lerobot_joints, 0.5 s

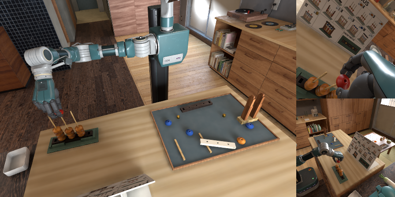R joints 89 100 -66 80 96 -76 -15, 398 -624 995, 2 0 -100, 100 -8 2, 28, tips 15 25 124, 24 68 125, 7 68 126, -10 41 63, -21 40 57. Torso joints 559. Base. Camera 980 -398 1444, -74 20 -64, 30 95 -6
{"j1.pos": 88.8, "j2.pos": 100.1, "j3.pos": -65.6, "j4.pos": 80.4, "j5.pos": 96.0, "j6.pos": -76.0, "j7.pos": -15.4, "grip.pos": 29, "thumb_x.pos": 15.4, "thumb_y.pos": 24.9, "thumb_z.pos": 124.3, "index_x.pos": 23.7, "index_y.pos": 67.7, "index_z.pos": 125.3, "middle_x.pos": 6.7, "middle_y.pos": 68.0, "middle_z.pos": 125.5, "ring_x.pos": -9.7, "ring_y.pos": 41.1, "ring_z.pos": 62.8, "little_x.pos": -21.0, "little_y.pos": 39.7, "little_z.pos": 56.5, "t1.pos": 558.7, "forward.pos": 0.0, "left.pos": 0.0, "turn_left.pos": 0.0}

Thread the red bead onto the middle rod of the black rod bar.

{"j1.pos": 86.4, "j2.pos": 102.5, "j3.pos": -70.9, "j4.pos": 82.6, "j5.pos": 98.7, "j6.pos": -68.7, "j7.pos": -16.2, "grip.pos": 13, "thumb_x.pos": 15.4, "thumb_y.pos": 27.9, "thumb_z.pos": 124.3, "index_x.pos": 23.7, "index_y.pos": 65.7, "index_z.pos": 125.3, "middle_x.pos": 6.6, "middle_y.pos": 65.6, "middle_z.pos": 124.3, "ring_x.pos": -9.7, "ring_y.pos": 40.5, "ring_z.pos": 62.1, "little_x.pos": -21.2, "little_y.pos": 39.7, "little_z.pos": 55.9, "t1.pos": 558.7, "forward.pos": -0.1, "left.pos": -0.2, "turn_left.pos": 0.0}
